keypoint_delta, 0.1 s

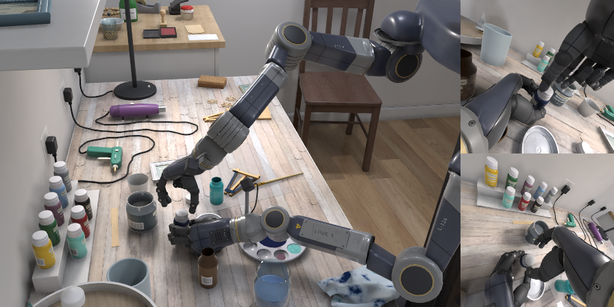R -108 667 850, -2 100 -7, -89 2 45, 55, tips 15 12 124, 24 82 126, 6 82 125, -10 41 64, -21 39 58. L -105 732 846, -66 41 63, 71 8 70, 28, tips 15 -25 124, 24 -68 125, 6 -69 125, -10 -43 56, -22 -42 51. Camera 768, 1 53 85, 100 -2 0

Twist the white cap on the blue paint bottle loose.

R500500520505491468491498461t500497500i500503500m500503500r500500501l500500501 L500501501488498489510500510t502466487i497519493m500516494r500500500l501501500
